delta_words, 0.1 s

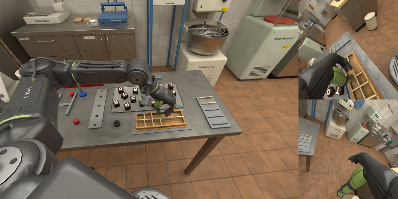R 533 136 67, 0 100 0, 45 0 89, 96, tips 15 -12 123, 21 106 124, 4 106 125, -13 107 122, -28 104 102. L 59 424 324, -6 100 0, -99 -6 -9, 14, tips 15 -32 125, 24 -61 125, 6 -61 126, -10 -40 66, -21 -39 59. Base. Head 27 47. Camera 485, 0 73 69, 100 0 0

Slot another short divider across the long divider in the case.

R right 0 L right 29 up 15 away 11 ccw 11t500500500i500500501m500500500r500500499l500500501 B500500500
